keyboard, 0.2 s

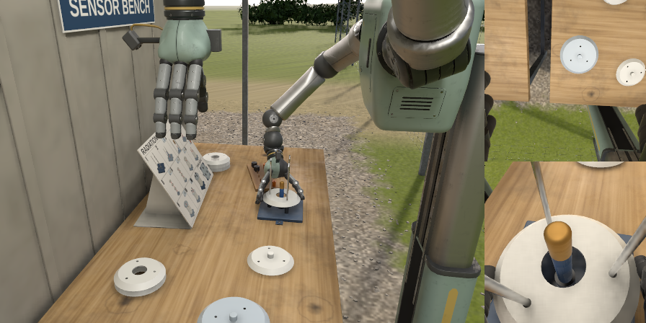R 132 609 1180, 8 61 -79, -99 -1 -11, 124, tips 0 -73 145, 23 78 145, 0 69 147, -23 79 145. L -84 164 606, 0 100 0, 17 0 99, 126, tips 0 76 145, 23 -74 147, 0 -74 147, -23 -74 147. Base. Camera 660, 0 38 93, 100 0 0

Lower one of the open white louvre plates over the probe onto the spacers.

R> a3 r5 w24 z2 thumb 0 -3 -1 middle 0 4 -1
